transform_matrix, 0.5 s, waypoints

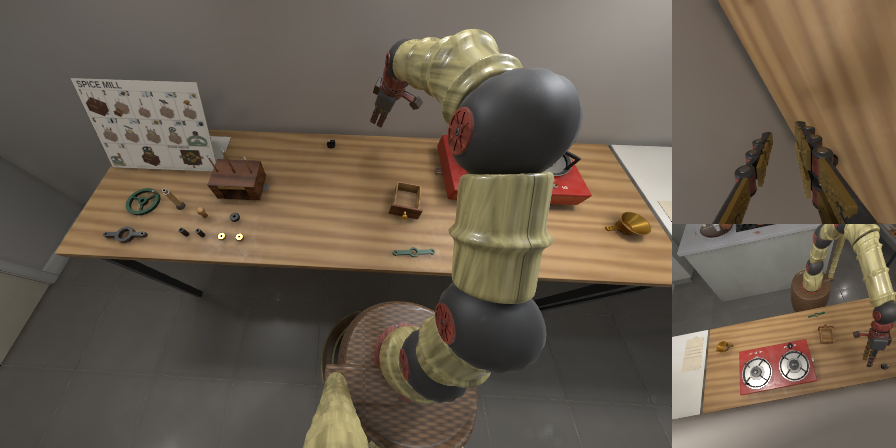R 775 77 177, 46 4 -89, -81 44 -40, 30. Base. Camera 43 195 735, 47 2 -88, 5 -100 0
matrix: -0.374 -0.806 0.459 0.775 -0.898 0.439 0.038 0.077 -0.232 -0.398 -0.888 0.177; gripper: 0.030
base: 0.000 0.000 0.000

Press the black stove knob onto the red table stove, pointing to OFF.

matrix: 0.100 -0.893 0.439 0.781 -0.990 -0.045 0.134 0.226 -0.100 -0.449 -0.888 0.134
